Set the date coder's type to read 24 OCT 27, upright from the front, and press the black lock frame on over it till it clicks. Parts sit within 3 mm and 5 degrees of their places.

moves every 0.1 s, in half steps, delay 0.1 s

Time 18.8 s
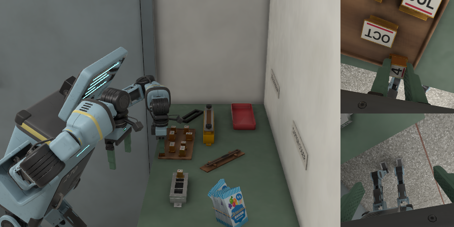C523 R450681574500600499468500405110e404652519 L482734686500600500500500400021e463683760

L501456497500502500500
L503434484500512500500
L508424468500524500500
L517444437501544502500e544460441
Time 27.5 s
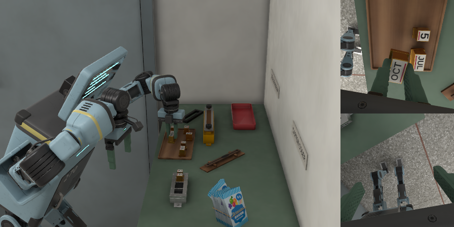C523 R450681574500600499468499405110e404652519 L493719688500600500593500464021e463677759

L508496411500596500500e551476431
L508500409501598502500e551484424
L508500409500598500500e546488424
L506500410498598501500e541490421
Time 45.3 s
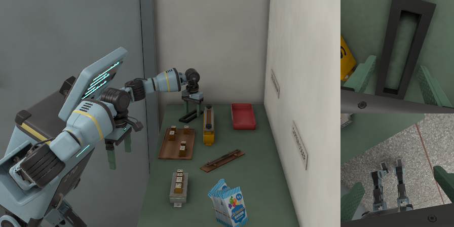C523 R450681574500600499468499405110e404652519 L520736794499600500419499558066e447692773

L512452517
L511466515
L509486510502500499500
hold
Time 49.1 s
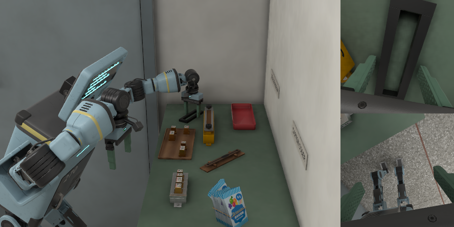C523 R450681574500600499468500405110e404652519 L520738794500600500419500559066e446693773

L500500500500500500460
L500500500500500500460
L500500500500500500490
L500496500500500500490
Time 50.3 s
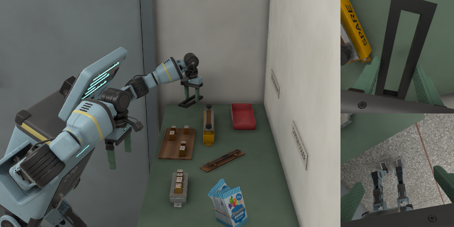C523 R450681574500600499468499405110e404652519 L520714789501600501418500558051e450688771

L486500389498490501500
L485502379498490501500
L484502375498488501500
Re500500500 L486502374498488501500e503494497
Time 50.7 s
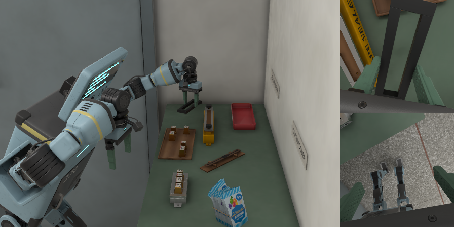C523 R450681574500600499468499405110e404652519 L517714766500600501414499551051e447690773

L488502373498490501500
L485500372498490501500
L485502372498488501500
L486502374498488501500
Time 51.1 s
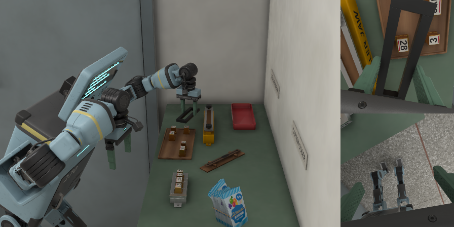C523 R450681574500600499468499405110e404652519 L514714739500600501410500544051e450688771

L486504374498490501500e541484470
L485506372498490501500e545480464
L485506372498488501500
L486510374498488501500
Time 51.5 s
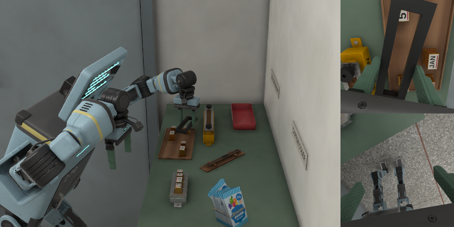C523 R450681574500600499468499405110e404652519 L511715712500600501407500537051e459685765

L486510376498490501500
L486510376498490501500e556478433
L486510376500490500500
L486508376500488500500
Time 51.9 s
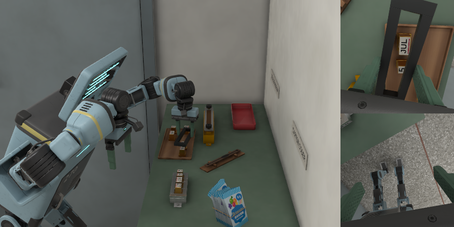C523 R450681574500600499468499405110e404652519 L508717685500600501404500529051e471681752

L486508376498488501500
L485510377497490499500
L485510377499490498500e540486398
L486508376500490500500e533482394
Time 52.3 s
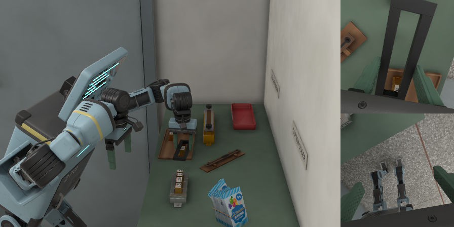C523 R450681574500600499468499405110e404652519 L505719658500600501402500521051e482679733

L486508376498490501500
L485510379497488499500
L487510384499490498500
L489508396500492500500
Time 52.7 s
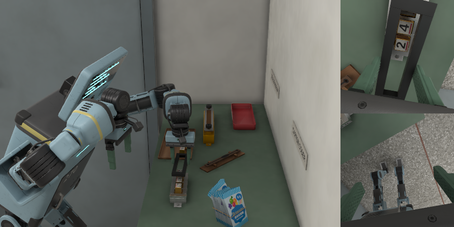C523 R450681574500600499468499405110e404652519 L502721631500600500401500513051e488676709

L492506425500494500500
L496504455499496498500
L498502482
hold
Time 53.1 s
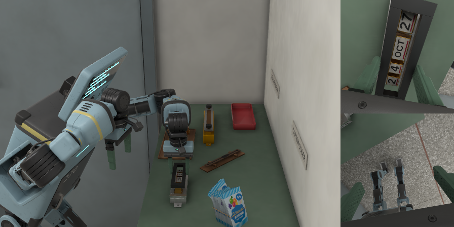C523 R450681574500600499468499405110e404652519 L500722617500600501400500509051e488676692

L501498502498500501500
hold
L500500500
L500504500
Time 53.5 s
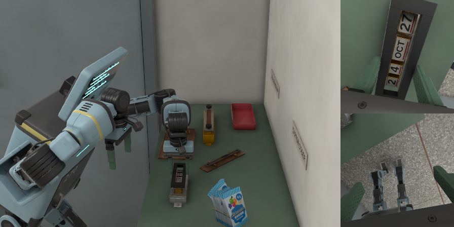C523 R450681574500600499468499405110e404652519 L500722617500600500400500509051e488676692

L500508500
L500510500
L500512500
L500512500
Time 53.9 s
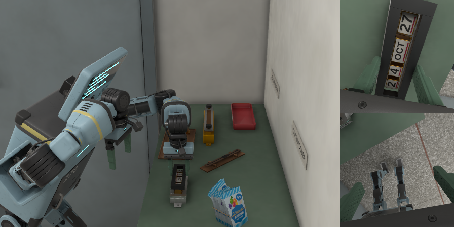C523 R450681574500600499468500405110e404652519 L500724617500600500400500509051e489677692

L500512500
L500510500
L500510500
L500512500
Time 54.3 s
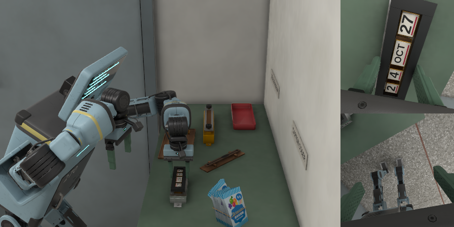C523 R450681574500600499468500405110e404652519 L500726617500600500400500509051e489678692

L500512500
L500510500
L500510500
L500512500
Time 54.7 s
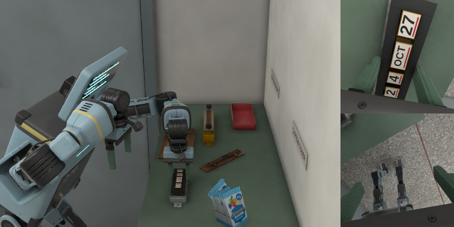C523 R450681574500600499468500405110e404652519 L500729617500600500400500509051e489679693

L500512500
L501512502
L501514502
L501520502
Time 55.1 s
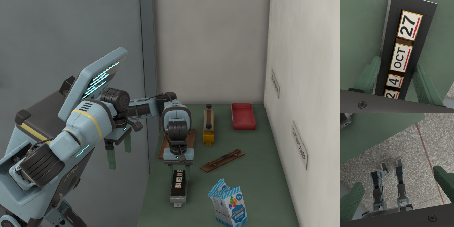C523 R450681574500600499468500405110e404652519 L500730617500600500400500509051e489680693

L501524502
L501528502
L501532502
L501538502
L501542502e503512501
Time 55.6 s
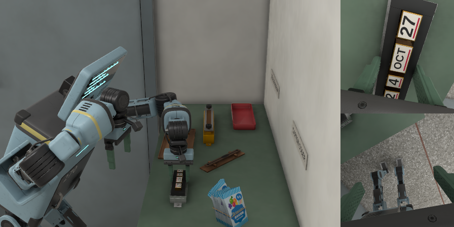C523 R450681574500600499468500405110e404652519 L500730617500600500400500509051e489681693

L501548502
L501552502
R506502498 L504502499500500500500
L503502501
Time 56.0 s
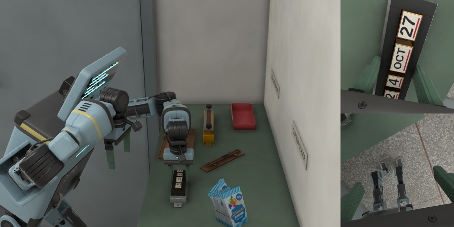C523 R449680574500600499468500405110e404652519 L500730617500600499400500509051e489680693

hold
hold
hold
hold
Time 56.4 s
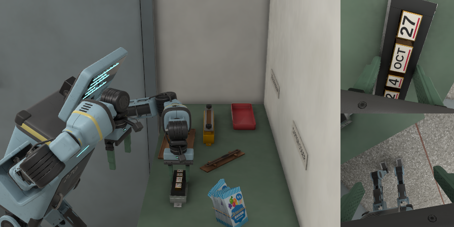C523 R450681573500600499468500405110e404652519 L500730617500600499400500509051e489680693

L501500502
hold
L501498502503500501500
hold
hold
L501500502502500499512
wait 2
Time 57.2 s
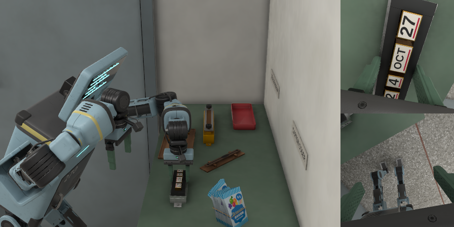C523 R450681574500600499468500405110e404652519 L500730617500600499400500509056e489680693

L500498500501500502500
L500496500
L498482501
L497464505500500500540
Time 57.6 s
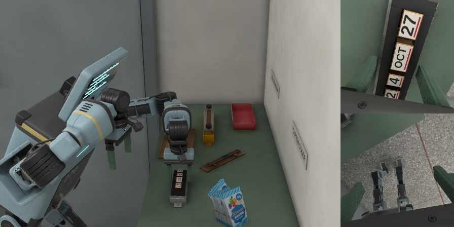C523 R450681574500600499468500405110e404652519 L500730617500600500400500508063e489680693

L497442516500500500540
L496424527500500500540
L495414531500500500531
L495418529
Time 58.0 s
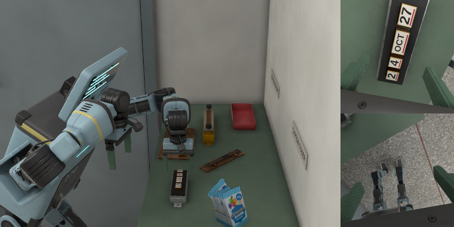C523 R450681574500600499468500405110e404652519 L500718620500600500400500508093e488674695

L498434520
L499454509
L498476501
hold
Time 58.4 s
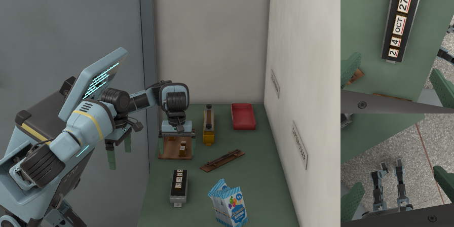C523 R450681574500600499468500405110e404652519 L499703624500600500400500508109e486668698

hold
hold
hold
hold
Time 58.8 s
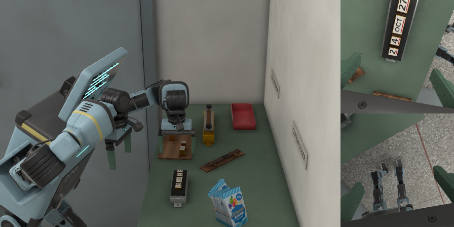C523 R450681574500600499468499405110e404652519 L499702624500600500400500508109e486667697

hold
hold
hold
hold
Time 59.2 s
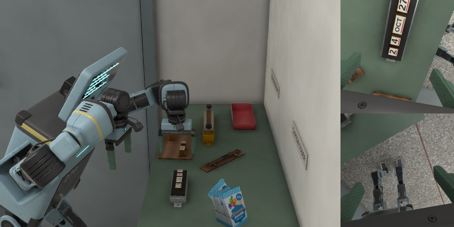C523 R450681574500600499468500405110e404652519 L499702624500600500400500508109e486667697

done
